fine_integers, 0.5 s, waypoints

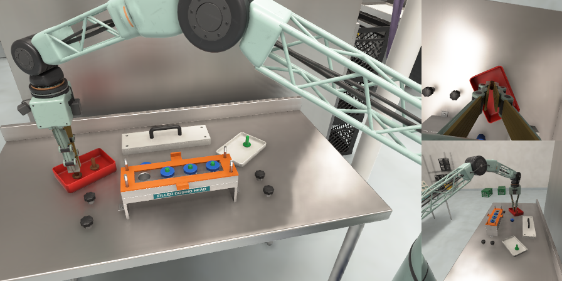R 903 -573 906, 0 0 -100, -1 -100 0, 10. Base. Camera 674 234 1505, -19 -80 -57, -97 23 1
90279,-57287,90647,-31413,108,23,1022,0,0,0

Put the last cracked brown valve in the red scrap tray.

90275,-57283,90548,-31420,109,5,2648,-11,1,0
